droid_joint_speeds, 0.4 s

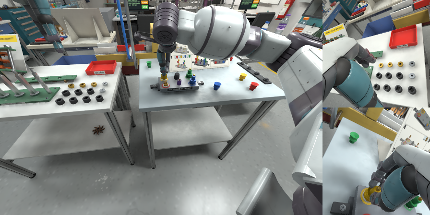R joints 119 72 -73 123 56 -104 92, 675 -414 80, 1 -1 -100, 66 -75 1, 8, tips 20 44 152, 34 71 154, 9 72 153. L joints 138 24 -74 99 68 -98 70, 768 -44 265, 0 0 -100, -100 0 0, 119, tips 22 14 152, 30 -130 154, 6 -130 154. Torso joints 287. Base. Camera 239 -50 378, 55 -44 -71, -62 -78 0

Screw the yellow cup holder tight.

[0.06, 0.10, -0.04, 0.04, 0.04, 0.25, -0.28, 0.91, -0.007, -0.024, 0.005, 0.003, 0.015, 0.003, 0.000, 0.014, 0.003, 0.01, 0.00, 0.01, 0.00, 0.01, -0.01, 0.00, 0.00, 0.000, 0.000, 0.000, 0.000, 0.000, 0.000, 0.000, 0.000, 0.000, -0.006, 0.000, 0.000, 0.000]
